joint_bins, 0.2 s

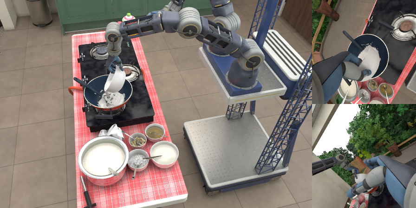R joints 61 29 19 138 98 84 -75, 580 -209 450, 29 95 9, 96 -29 2, 81, tips 13 -10 103, 18 89 104, 3 90 105, -11 90 102. L joints -5 53 12 54 -9 70 -3, 805 18 340, -51 15 -85, -81 25 53, 0, tips 13 -33 103, 17 -42 105, 4 -42 104, -11 -42 102. Torso joints 618. Camera 909 1108 1247, -17 -66 -73, -97 24 1

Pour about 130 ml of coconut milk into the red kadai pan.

128 128 128 128 128 128 128 255 128 128 128 128 128 128 128 128 128 128 128 128 125 137 127 109 127 146 128 1 128 128 128 128 128 128 128 128 128 128 128 128 128
